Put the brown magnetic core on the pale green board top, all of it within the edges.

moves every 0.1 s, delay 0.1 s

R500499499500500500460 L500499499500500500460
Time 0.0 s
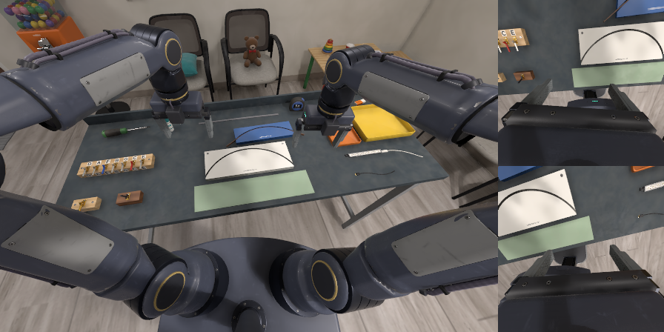C557 R550610338500600500600500501110e579536267 L458603340500600500600500501110e429534268

R501503504500497500460 L502503502500502500460
R502508511500493500460 L505509507500505500460
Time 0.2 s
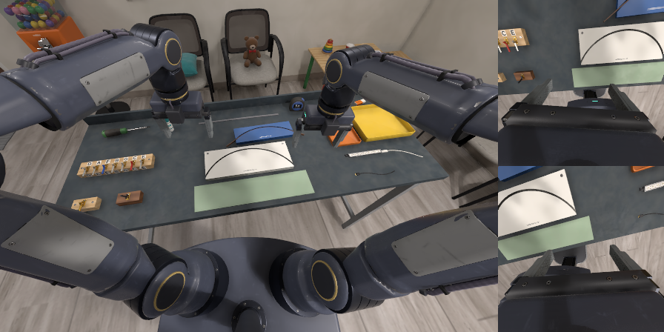C557 R550610339500600500600500502110e579536267 L458603340500600500600500501110e429534268

R504514521500488500500 L508517515500508500460
R506519531500483500460 L511523521500511500460
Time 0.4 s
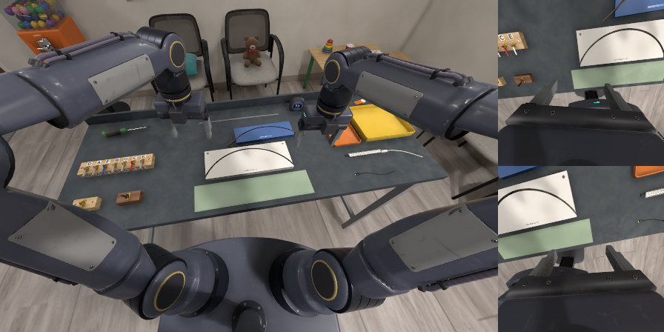C557 R550612342500600499600500508088e579536270 L460605343500600500600500497083e430535270

R508524537500479500460 L514529525500514500460
R508527541501476500464 L516532528501517500460
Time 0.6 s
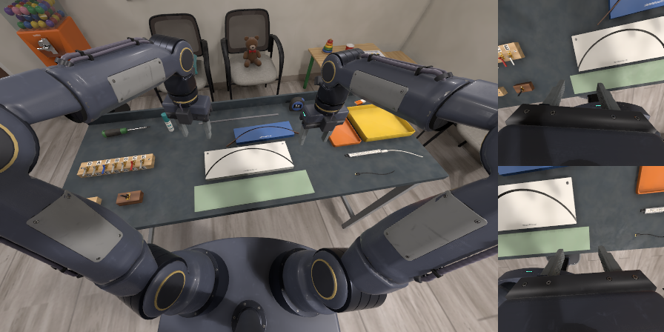C557 R552617349500600499598500521059e578537276 L462611348500600499599500488054e432535275

R508527541501475500500 L516533529501517500471
R508527542501474500500 L516533529501517500500
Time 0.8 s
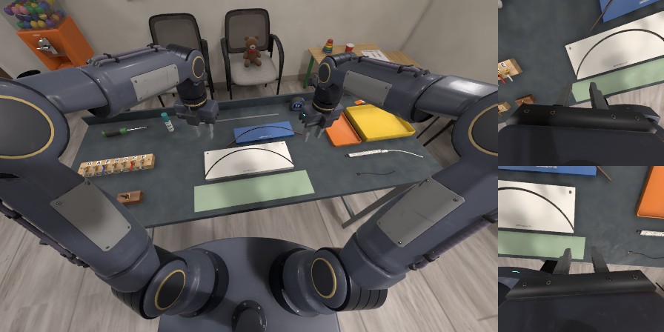C557 R553623357500600499592500538031e578540285 L465618354500600500597500476026e435537282

R508528542501474500500 L517534530500517500500
R508527542501475500500 L517533529500517499500
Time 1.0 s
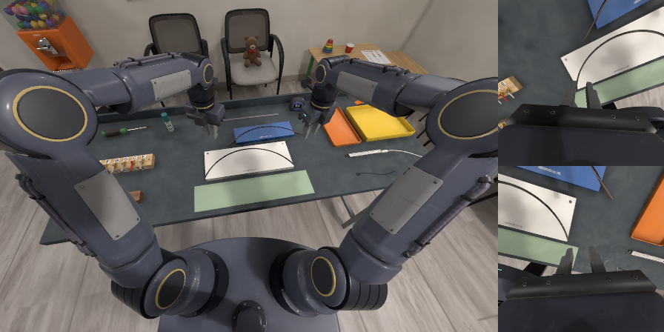C557 R555629366500600499584501555030e578545293 L469625360500600500593500464018e438540290

R508527543501475500500 L517534530501518499500
R508527542501475500500 L516533530501517500500
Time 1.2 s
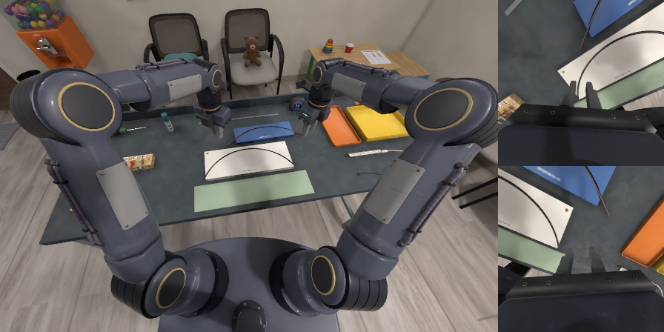C557 R556634376500600499572501569030e578550302 L472632367500600499588499452018e440545298

R508526540501476500500 L515531528501516500500
R508525538501477500500 L515529526501515500500
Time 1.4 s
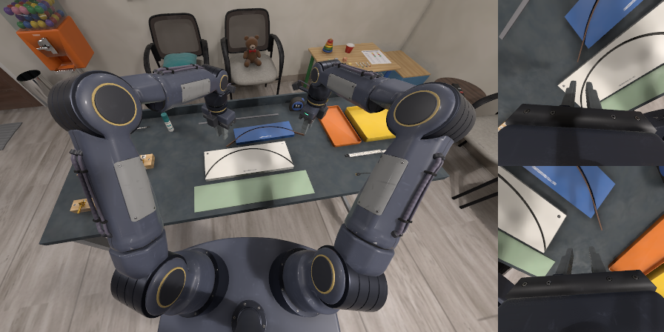C557 R558640384500600499558501581030e578557310 L476639373500600499581500442018e443550305

R506520531501482500500 L511523520501512500500
R504514522501487500500 L508516514500509500500
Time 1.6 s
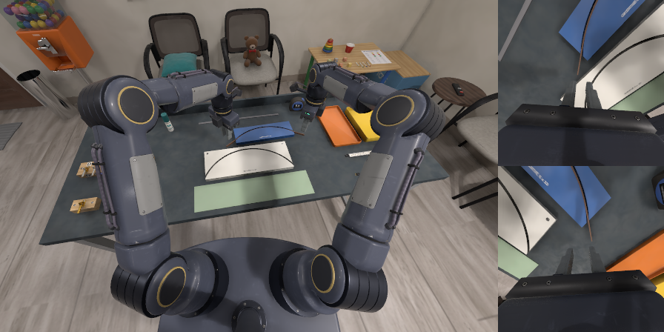C557 R560646392500600499545501589030e577565317 L479645378500600500575500434018e446555312

R501507512501492500500 L504509508
R500502504 L502503503501502500500
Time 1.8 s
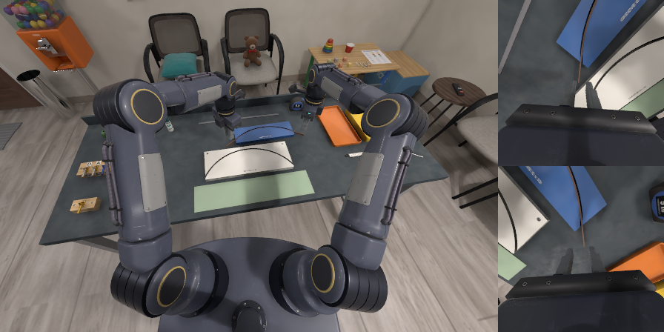C557 R560648396499600499537501593030e576570321 L480648381500600499571500429018e447559315

R500499500
hold
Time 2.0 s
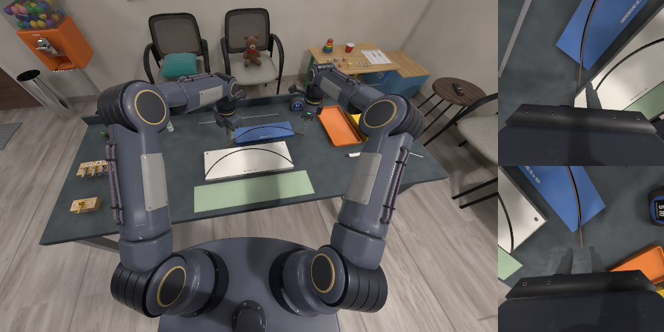C557 R560649397499600500536500593030e576572322 L480649381500600500570500429018e448560316

hold
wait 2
R499498498 L499499498
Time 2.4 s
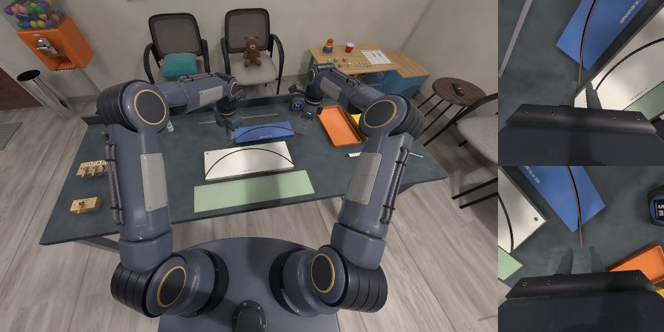C557 R560649397499600500536500593030e576572322 L480649382500600500570500429018e448560316

hold
hold
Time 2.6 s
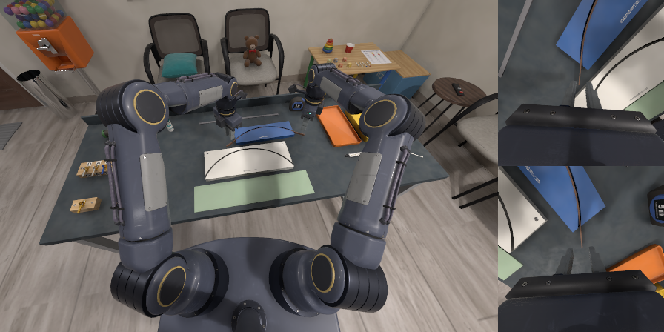C557 R560649397500600500536500593030e576571322 L480649381500600500570500429018e448560316

R499499499 L499499499
hold
R499501499 L499501499
R499509499 L499509498
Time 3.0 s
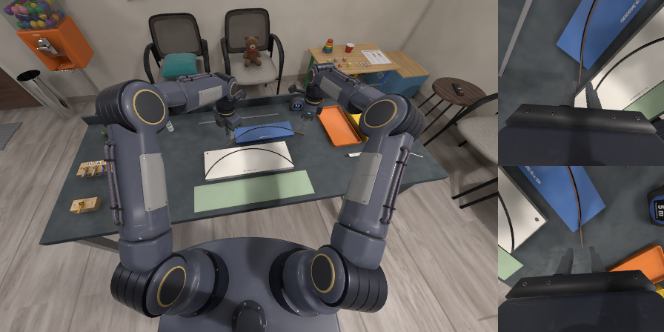C557 R560648397499600500536500593030e576571322 L480648381500600500570500429018e448560316

R500517498 L498517498
R500525498 L497525498
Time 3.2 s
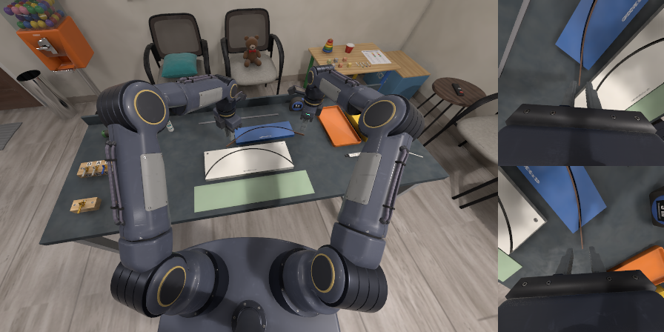C557 R560651397499600500536500593030e576572322 L480651381500600500570500429018e448560316

R500528499 L497528498
R500525499 L498526498
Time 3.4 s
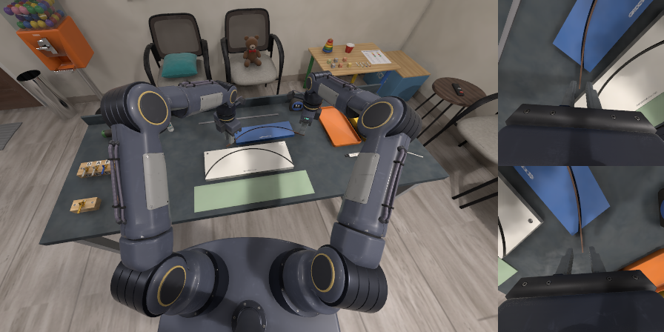C557 R560657397500600500536500593030e576574323 L479657381500600500570500429018e448562318

R500518499 L499518498
R500509499 L499510498
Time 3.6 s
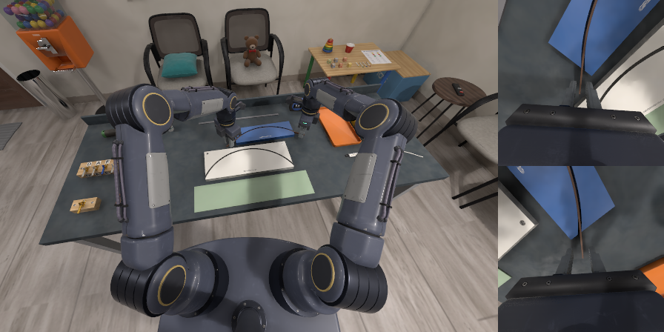C557 R560662397500600500536500593030e576576324 L479662381500600500570500429018e448564319

hold
hold
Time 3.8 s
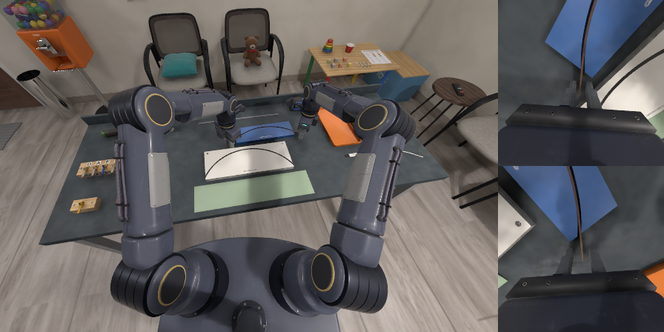C557 R560664397499600500536500593030e576577325 L479664381500600500570500429018e448565320

R499499498500500500470 L500499499500500500482
hold
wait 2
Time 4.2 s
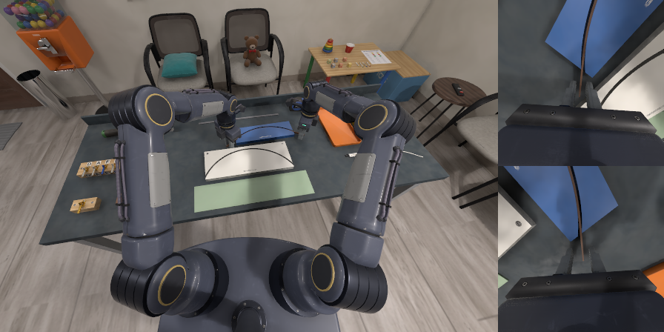C557 R560664397499600500536500593030e576577325 L479664381500600500570500429018e448565320

hold
hold
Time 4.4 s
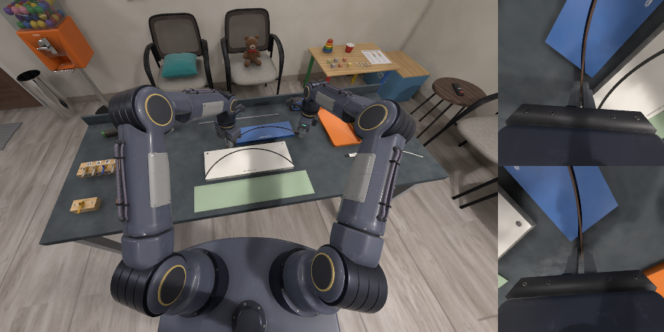C557 R560663397499600500536500593003e576577325 L479664381500600500570500429002e448565320

R500498499 L500497499
R500492499 L500492499
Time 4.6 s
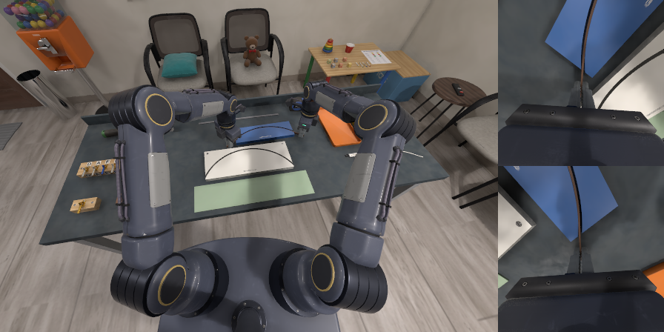C557 R560663397499600500536500593003e576577325 L479664381500600500570500429002e448565320

R500486499 L500485499
R499480499 L499480499
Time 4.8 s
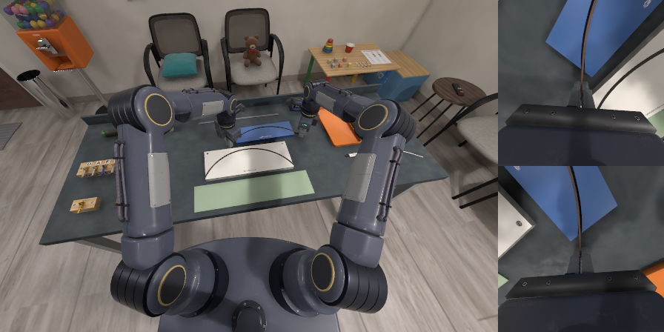C557 R560662397499600500536500593003e576576324 L479662381500600500570500429002e448564320

R500477499 L499478499
R500479499 L500480499
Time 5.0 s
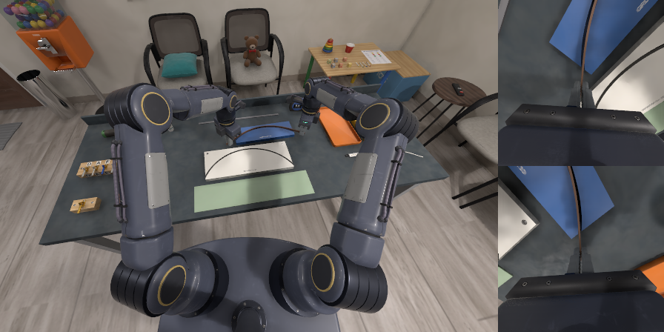C557 R560659397499600500536500593003e576575323 L479659381500600500570500429002e448563318

R500484499 L500484499
R499491499 L500492499
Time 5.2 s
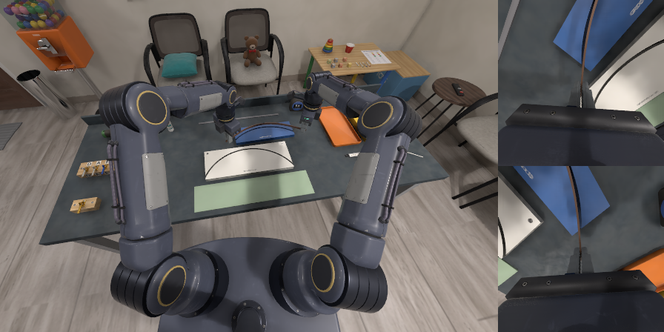C557 R560654397499600500536500593003e576573323 L479654381500600500570500429002e448561317

hold
hold
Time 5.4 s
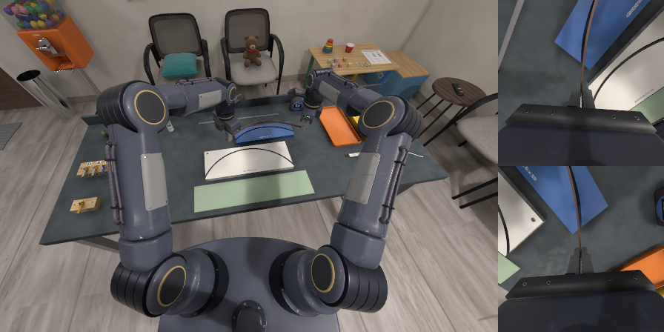C557 R560652397499600500536500593003e576572322 L479652381500600500570500429002e447560317

L499499499
hold
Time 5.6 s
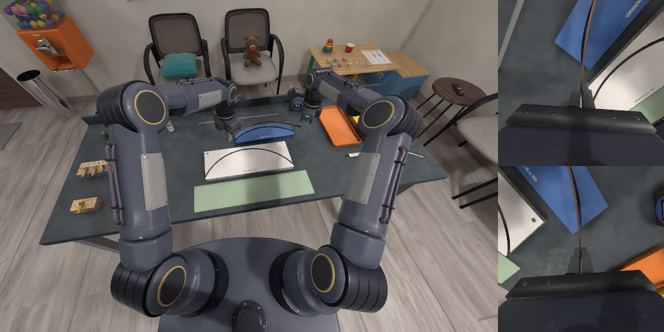C557 R560652397499600500536500593003e576572322 L479652381500600500570500429002e447560317

hold
hold
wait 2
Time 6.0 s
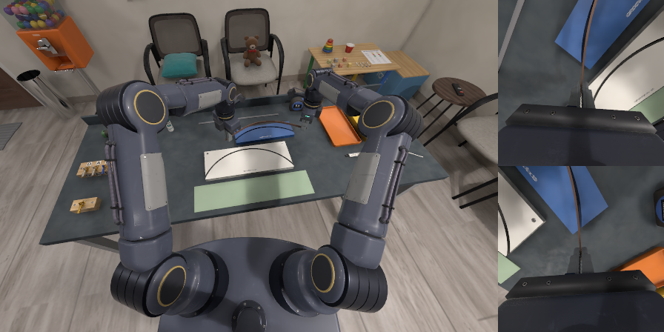C557 R560652397500600500536500593003e576572322 L479652381500600500570500429002e447560316

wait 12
R499499491500498500500 L497499491500502499500
R498499481500496500500 L494499481500505499500
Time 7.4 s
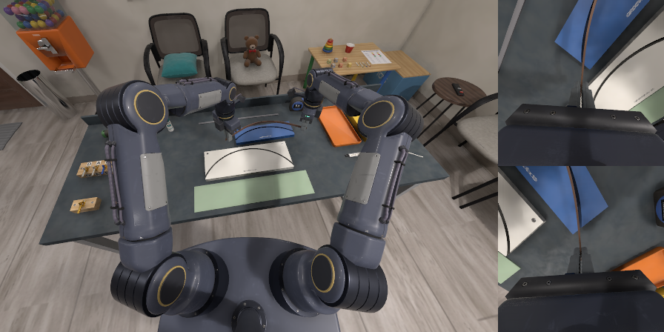C557 R560652396499600500536500593003e576572322 L479652380500600500570500429002e447560316

R496498470501494500500e513482483 L490499469500507500500
R495499462500492500500 L487499462500509500500
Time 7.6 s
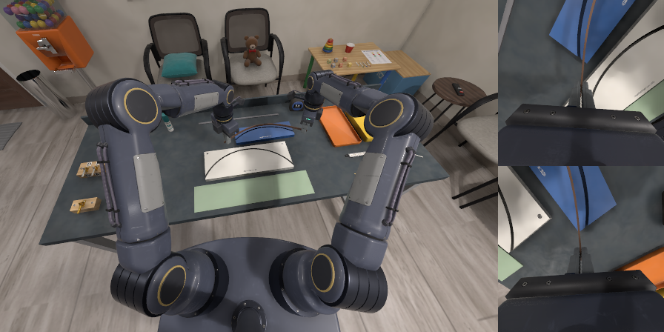C557 R560652392500600500533500594003e577570320 L477652376500600500567500426002e445558314

R494499454500490500500 L485499453500511500500
R492499449500489500500 L483499448500512500500
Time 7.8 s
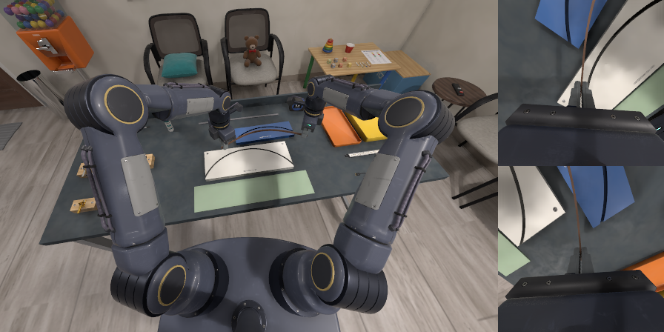C557 R559652383500600500527500596003e580565315 L475652367500600500562500421002e442554310

R491499447500488500500 L484499446500513500500
R491499445499488500500 L484499445499513500500
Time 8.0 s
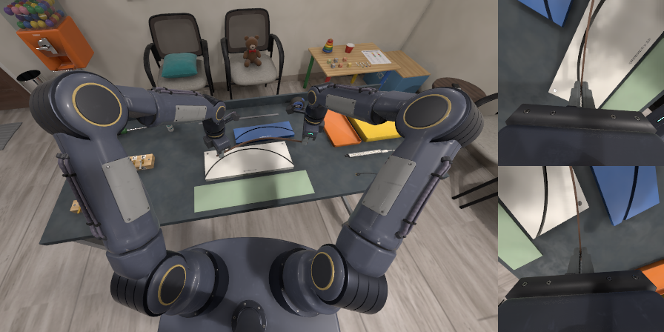C557 R557652373500600501519499598003e583559309 L471652356500600501555500416002e438549304

R491499447499488500500 L484499447499513500500
R491500445499488500500 L484500445499513500500
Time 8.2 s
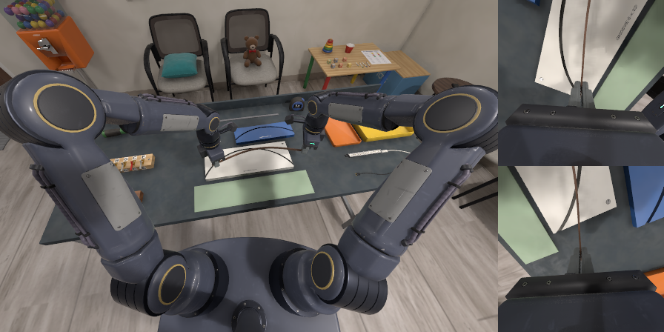C557 R556652362500600500510500599003e584554303 L468652345500600500547500412002e434545297

R490502446500488500500 L485502446500513500500
R490505450500488500500 L487506450500512500500
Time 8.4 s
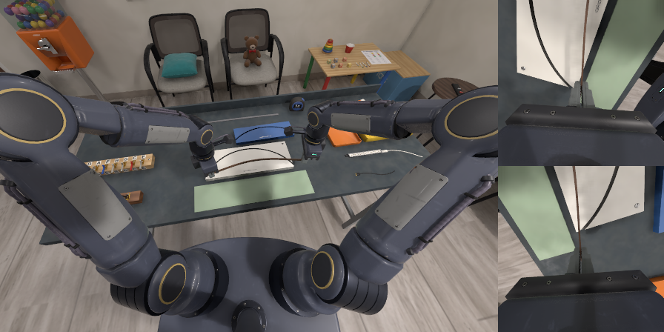C557 R554652351500600500502500600003e585549296 L465652334500600500538500408002e431541289

R491514458499490500500 L489514458499510500500
R493521468499493501500 L492521469499508500500
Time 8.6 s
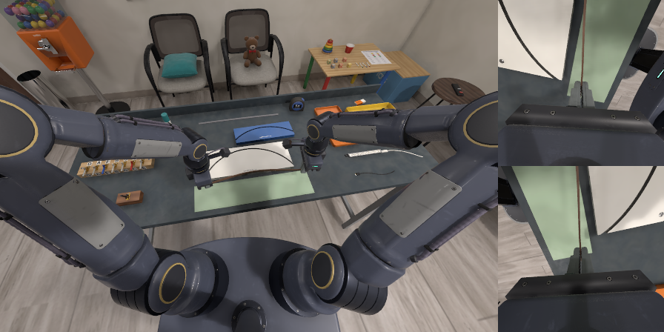C557 R552654341500600501493499600003e585546291 L463654324500600500530500405002e429539283

R496523480499496501500 L495522481500505500500
R498518488500497500500 L498518488500503500500
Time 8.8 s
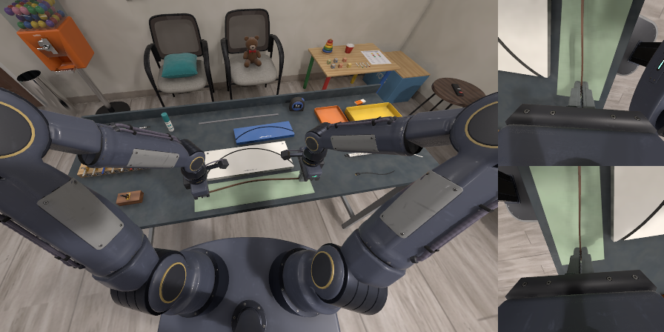C557 R551659335500600500489500599003e585546290 L461659319500600500525500403002e428539282

R499510494 L499510494
hold
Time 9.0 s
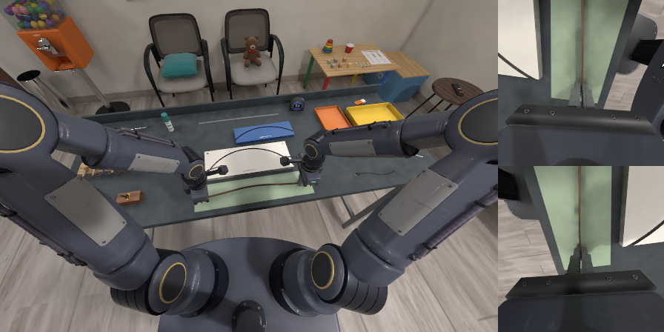C557 R550663333500600500488500599003e585547292 L461663317500600500524500403002e429540284

hold
hold
hold
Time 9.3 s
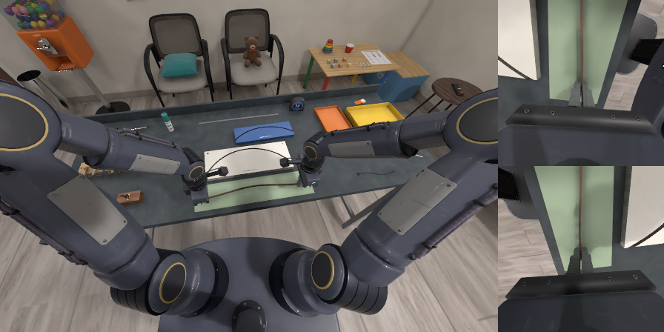C557 R550663333500600500488500599003e585547292 L461663317500600500524500403002e429540285

hold
R501500500
L500500499
hold
R500500499
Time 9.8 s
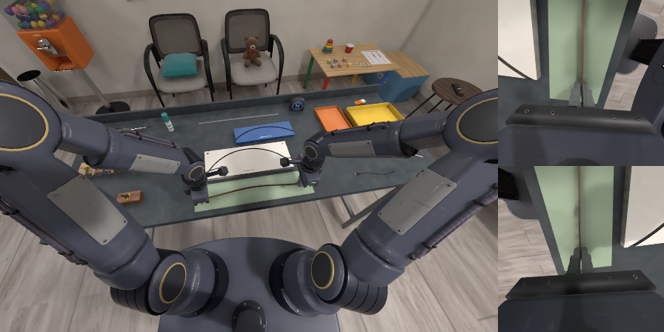C557 R551663333500600500488500599003e585547292 L461663317500600500524500403002e429540285

hold
R500500499500500500527 L500500499500500500527
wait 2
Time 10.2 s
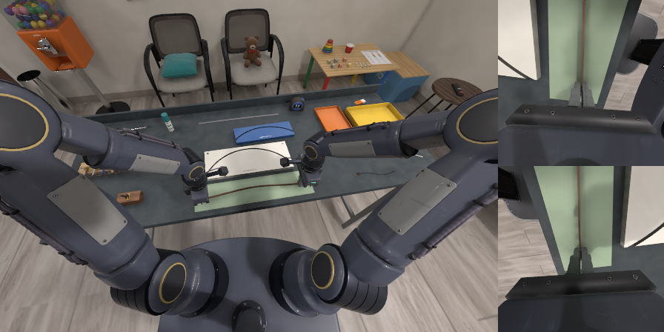C557 R551663333500600500488500599003e585547292 L461663317500600500524500403002e429540285

hold
hold
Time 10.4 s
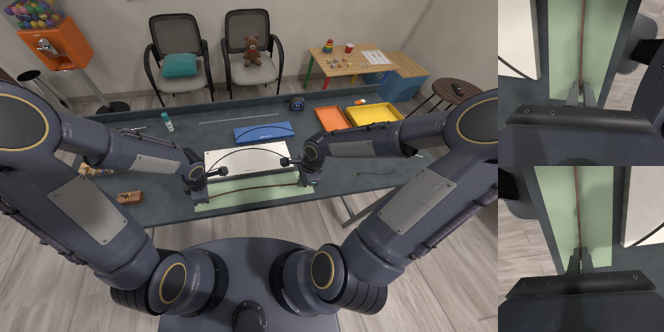C557 R551663333500600500488500599010e585547292 L461663317500600500524500403015e429540285

hold
R500496499 L500496499
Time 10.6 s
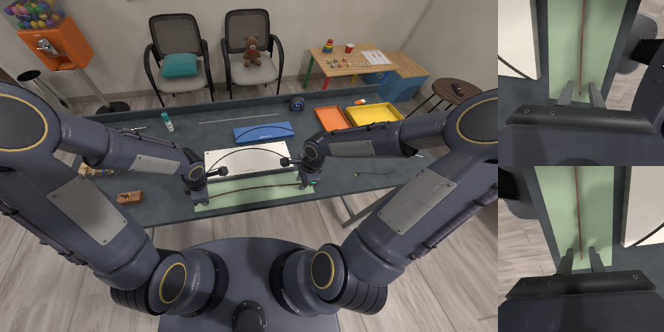C557 R551663333500600500488500599029e585547292 L461663317500600500524500403029e429540285

R500488499 L500489499
R499478499 L500479499
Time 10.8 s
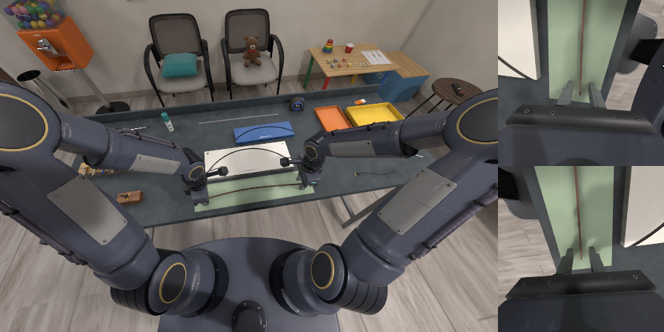C557 R551663333500600500488500599030e585547292 L461662316500600500524500403029e429540285

R499469499 L500469499
R500464499 L500464499
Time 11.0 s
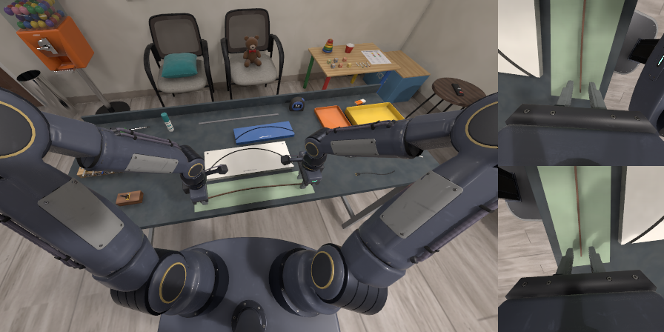C557 R551659333500600500488500599030e585545288 L461659316500600500524500403029e428538281

R500463499 L500464499
R500470499 L500470499
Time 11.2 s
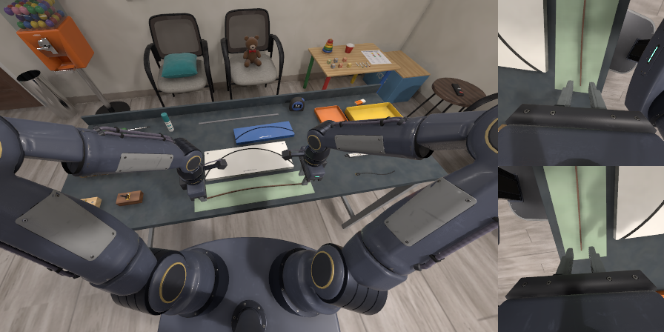C557 R551651333500600500488500599030e585542283 L461651317500600500524500403029e426537274

R500476500 L500475500
R500485500 L500485500
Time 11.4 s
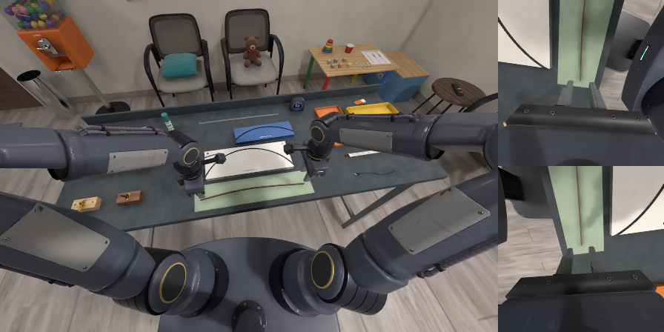C557 R551644333500600500488500599030e585541279 L461644317500600500524500403029e425536268

R499493499 L500494499
hold
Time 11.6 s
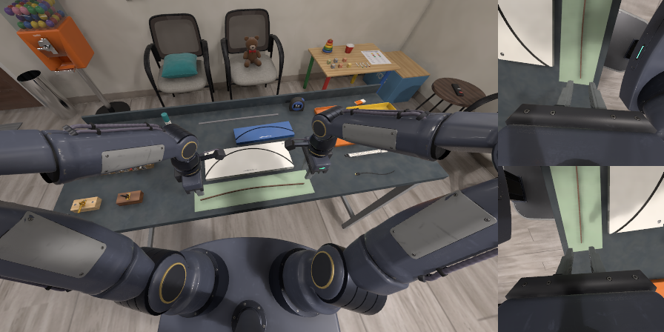C557 R551641333500600500488500599030e584540277 L461641317500600500524500403029e424535266

hold
hold
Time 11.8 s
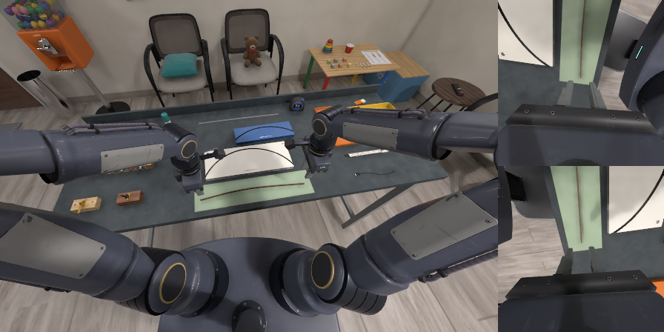C557 R551640333500600500488500599030e584540276 L461640317500600500524500403029e424535265

hold
hold
